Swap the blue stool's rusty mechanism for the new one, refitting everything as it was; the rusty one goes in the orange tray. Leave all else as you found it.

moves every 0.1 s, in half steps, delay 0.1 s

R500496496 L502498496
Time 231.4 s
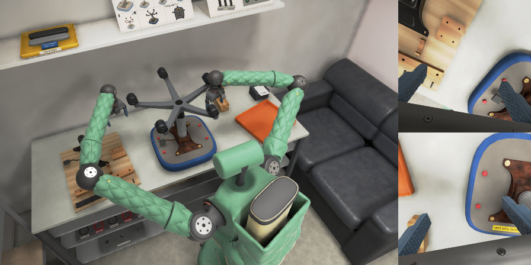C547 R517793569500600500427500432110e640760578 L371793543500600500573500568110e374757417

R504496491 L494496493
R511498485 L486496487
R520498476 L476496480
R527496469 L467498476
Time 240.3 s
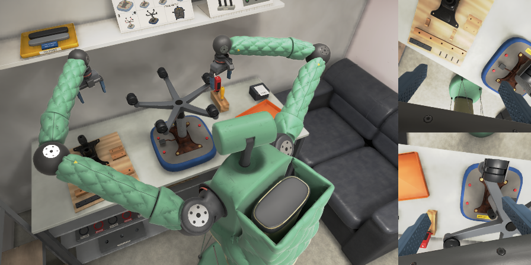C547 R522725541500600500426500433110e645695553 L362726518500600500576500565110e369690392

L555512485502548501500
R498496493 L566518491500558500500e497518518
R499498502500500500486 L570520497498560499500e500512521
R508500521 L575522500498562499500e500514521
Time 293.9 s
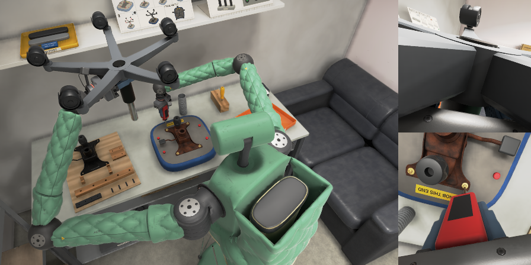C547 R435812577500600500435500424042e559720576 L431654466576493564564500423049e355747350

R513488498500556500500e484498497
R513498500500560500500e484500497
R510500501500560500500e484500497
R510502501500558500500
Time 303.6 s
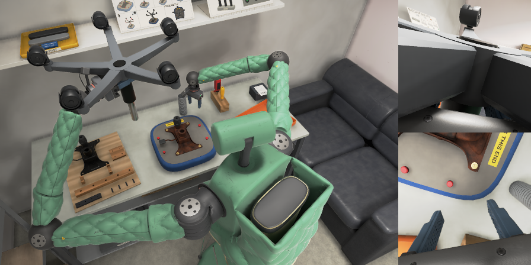C547 R483811591501600500422500563068e603717575 L432653466577493564564500423049e355747350

R439504381500548500503e410490508
R441504386500544500500e410488506
R449504401497538501500e415494503
R462502426497530501500
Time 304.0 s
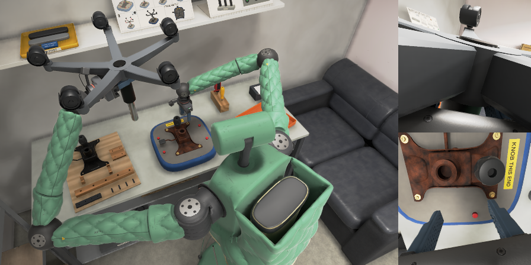C547 R469813566501600501448500585071e588713576 L432653465577493564564500423049e355747350

R479500454499518502500
R492500479500508500500
R502498494
hold
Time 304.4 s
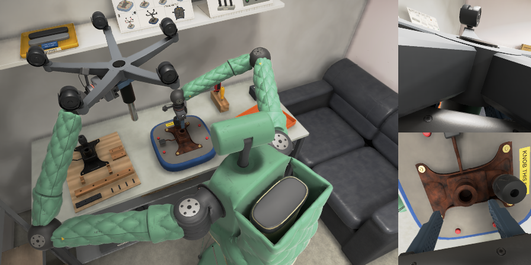C547 R462814554500600500461500592071e579712576 L432653465577493564564500423049e355747350

R504496499499500502500
hold
R503500499
R502516501
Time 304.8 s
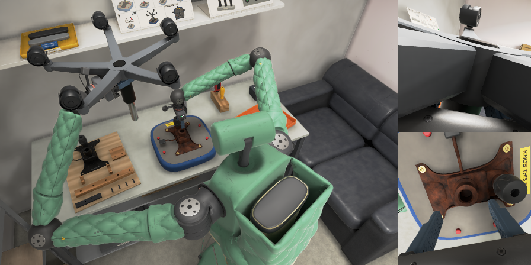C547 R463813554500600500461500592071e580712576 L432653465577493564564500423049e355747350

R504536501500500500497
R506556502e471530506
R506568502
R506576502
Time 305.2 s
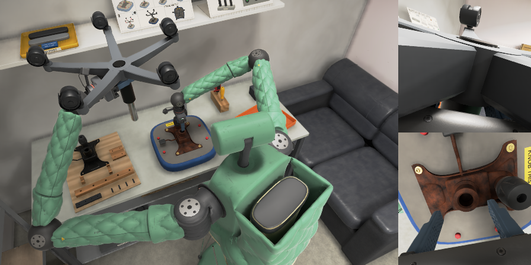C547 R462821555500600500461500592068e578715577 L432653465576493564564500423049e355747350

R504570501
R504556499
R504538499e474524502
R504516501
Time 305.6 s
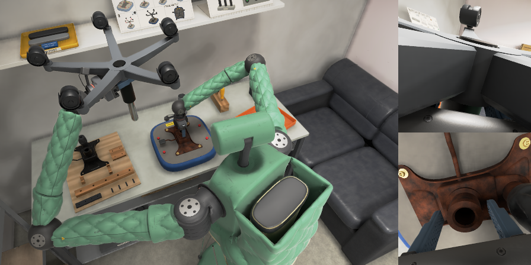C547 R463836555500600500461501592068e574723578 L432653465577493564564500423049e355747350

hold
R503496499
R503496499500500500460
R503498499500500500460
